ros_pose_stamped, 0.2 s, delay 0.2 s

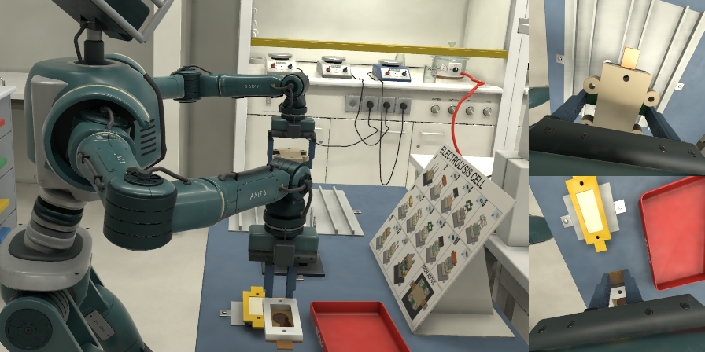R 349 -334 98, 0 1 -100, 99 -13 0, 23. L 504 345 139, 0 -1 -100, 99 -13 0, 95. Base. Camera 128 -1343 619, 17 94 -29, 99 -16 5
right_pose: {position: {x: 0.3489, y: -0.3341, z: 0.0982}, orientation: {x: -0.750, y: -0.661, z: -0.003, w: 0.005}}
right_gripper: {position: 0.0227}
left_pose: {position: {x: 0.5038, y: 0.3452, z: 0.1392}, orientation: {x: 0.751, y: 0.661, z: -0.003, w: 0.002}}
left_gripper: {position: 0.0947}
base: {forward: 0.0000, left: 0.0000, turn_left: 0.000}

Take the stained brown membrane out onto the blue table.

right_pose: {position: {x: 0.3480, y: -0.3365, z: 0.0320}, orientation: {x: -0.751, y: -0.660, z: -0.002, w: 0.003}}
right_gripper: {position: 0.0002}
left_pose: {position: {x: 0.5036, y: 0.3451, z: 0.1410}, orientation: {x: 0.751, y: 0.661, z: -0.002, w: 0.002}}
left_gripper: {position: 0.0851}
base: {forward: 0.0000, left: -0.0001, turn_left: 0.000}
